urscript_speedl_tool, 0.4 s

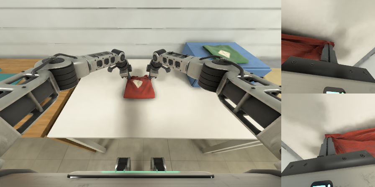R 68 465 527, -16 95 28, -6 27 -96, 2. L -87 466 527, 17 95 27, -4 -27 96, 2. Base. Head 0 52. Camera 1277, 0 78 62, 100 0 0

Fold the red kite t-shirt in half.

speedl(in_tool([-0.001, -0.023, 0.006, 0.06, 0.00, 0.01]), a=5) # right
rq_move(204) # right
speedl(in_tool([0.001, 0.023, 0.006, -0.05, 0.00, 0.00]), a=5) # left
rq_move(204) # left
set_base([0.000, 0.000, 0.000])
set_head([0.00, 0.00])
